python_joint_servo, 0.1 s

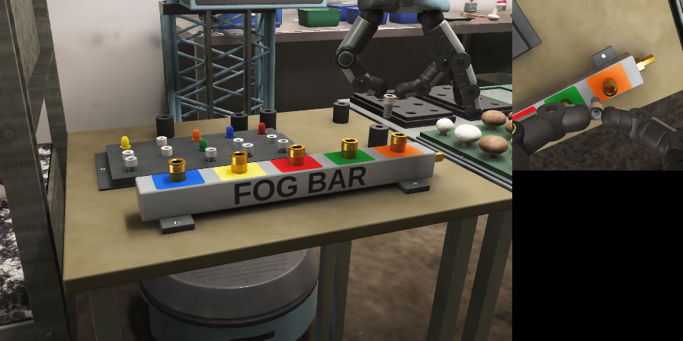R joints 9 48 21 89 -21 48 -43, 806 60 131, 0 0 -100, 45 89 0, 9, tips 0 -19 158, 30 100 174, 0 14 160, -30 101 173. Torso joints 602. Camera 1384 -299 293, -89 25 -39, 27 96 0
arm.servo_j([0.163, 0.831, 0.366, 1.548, -0.371, 0.829, -0.755])
arm.gripper.move(0.009)
arm.move_thumb(0.000, -0.019, 0.158)
arm.move_index(0.030, 0.100, 0.174)
arm.move_middle(0.000, 0.014, 0.160)
arm.move_ring(-0.030, 0.101, 0.173)
torso.move(0.602)

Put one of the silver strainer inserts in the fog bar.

arm.servo_j([0.141, 0.844, 0.364, 1.528, -0.371, 0.830, -0.740])
arm.gripper.move(0.000)
arm.move_thumb(0.000, -0.015, 0.156)
arm.move_index(0.030, 0.100, 0.173)
arm.move_middle(0.000, 0.008, 0.157)
